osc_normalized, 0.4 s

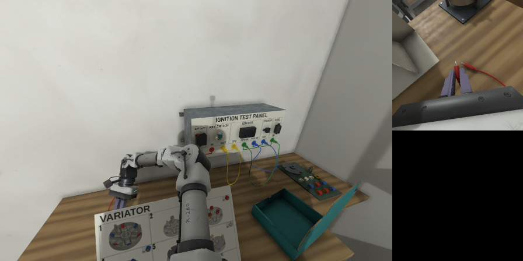R 650 305 71, -59 20 -79, 33 95 0, 12. Base. Camera 262 -6 632, 91 -6 -41, -7 -100 0

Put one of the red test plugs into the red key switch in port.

[-0.040, -0.023, 0.195, -0.001, 0.008, -0.172, 1.00, 0.000, 0.000, 0.000]
